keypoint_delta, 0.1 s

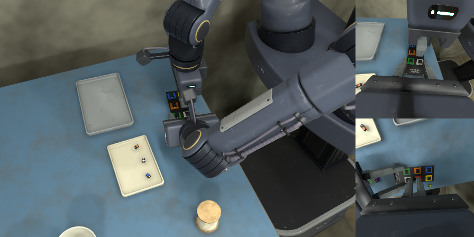R 23 680 580, 0 100 0, -20 0 98, 9. L 20 695 541, -17 57 80, 98 0 21, 42. Camera 1511, 1 79 61, 100 -1 0

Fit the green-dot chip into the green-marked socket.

R492501484498500508502501491 L501508501502505497502505497
